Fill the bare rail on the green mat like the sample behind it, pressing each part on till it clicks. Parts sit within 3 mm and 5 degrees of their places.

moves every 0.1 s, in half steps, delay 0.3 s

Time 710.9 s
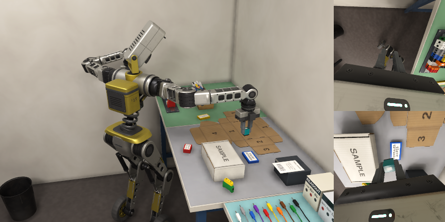C526 R591690559501600500594499535026e520638556 L425687752500600500600500495021e353651744

R502500502 L498500500
hold
hold
hold
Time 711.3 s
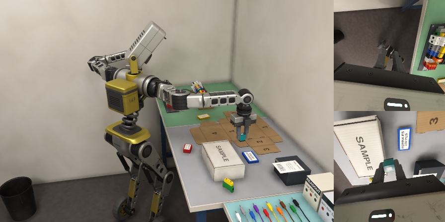C526 R584690548501600500596499528026e512638549 L432687753500600500599500487021e362651751

hold
R490500539500484500500
R481500580500466500500
R475498603500456500500
R471498613500450500500e492506497
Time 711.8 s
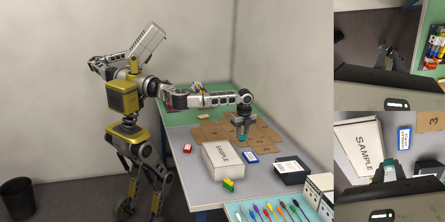C526 R584690550500600500595500530026e511638549 L432687753500600500599500487021e362651751

R468500618500450500500
R468500620502450502500
R466502620502450502500
R464500618502448500500e537510510
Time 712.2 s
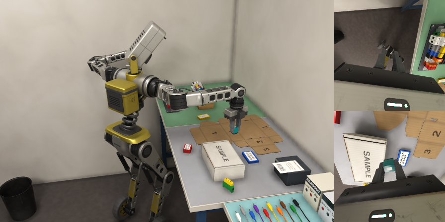C526 R578690573501600499579499561026e510638548 L432687753500600500599500487021e362651751

R462500617502446500500e548516514
R462500617500446500500e562518520
R460500617500446500500
R459500615502444502500
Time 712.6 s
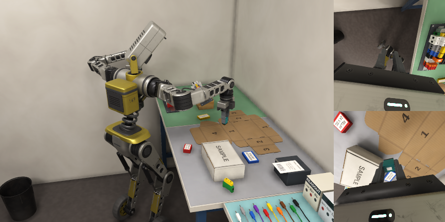C526 R571690596501600500554500584026e515639550 L432687753500600500599500487021e362651751

R457500614502446502500
R455500614500448500500
R453500614500448500500
R451500612500448502500
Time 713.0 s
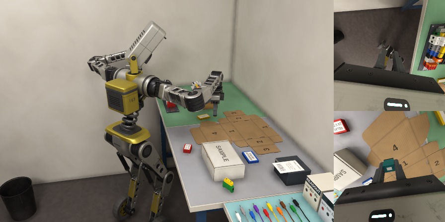C526 R560690625500600500509500600026e536644560 L432687753500600500599500487021e362651751

R449502611502448500500
R447500611502446500500e572540631
R443500610500446500500e558528641
R441500610500446500500e539498642
